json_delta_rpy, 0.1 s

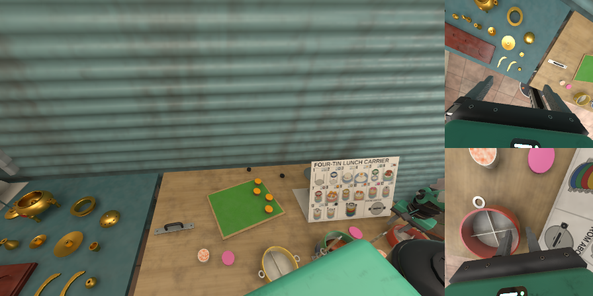R 187 -857 59, 1 0 -100, 99 16 1, 30. L 548 402 502, 0 0 -100, 0 -100 0, 110. Base. Head -20 40. Camera 133 -31 788, 72 -26 -65, -34 -94 0

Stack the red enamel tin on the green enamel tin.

{"right": {"position": {"x": -0.3, "y": -0.2, "z": -2.4}}}
